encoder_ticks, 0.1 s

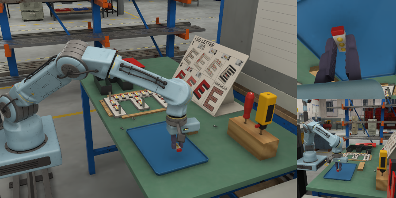R joints 57 50 32 70 -48 78 -130, 535 -412 61, 1 0 -100, -99 11 -1, 14. Torso joints 441. Base. Camera 124 -1144 622, 35 83 -42, 92 -39 1
2700,2615,2414,2849,1498,2937,568,14,441,0,0,2048

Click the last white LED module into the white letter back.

2636,2568,2354,2865,1559,2943,730,0,440,0,0,2048
